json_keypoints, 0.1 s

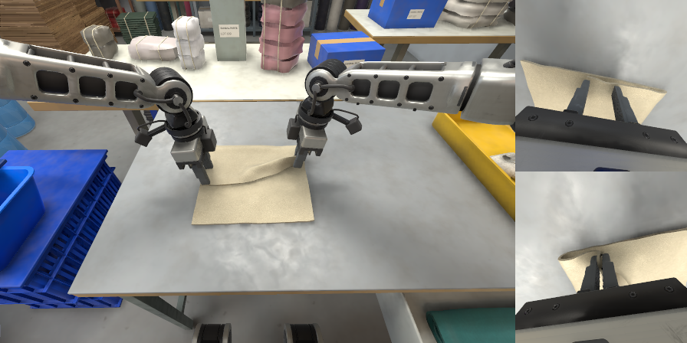R 503 -101 763, 0 11 -99, -100 1 0, 7. L 464 121 765, 0 -12 -99, 100 -1 1, 39. Base. Head 0 49. Camera 118 0 1161, 66 0 -75, 0 -100 0
{"right": {"points": [503.5, -114.1, 881.8, 516.6, -100.9, 762.5, 489.8, -100.6, 762.7]}, "left": {"points": [463.5, 135.7, 884.5, 493.3, 121.2, 765.5, 434.6, 121.8, 765.2]}, "base": [0.0, 0.0, 0.000], "head": [0.000, 0.850]}

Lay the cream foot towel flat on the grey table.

{"right": {"points": [503.8, -114.1, 880.9, 516.7, -100.9, 761.6, 489.5, -100.6, 761.8]}, "left": {"points": [464.5, 135.8, 884.5, 492.8, 121.2, 765.5, 437.1, 121.8, 765.2]}, "base": [-0.2, 0.0, 0.000], "head": [0.000, 0.848]}
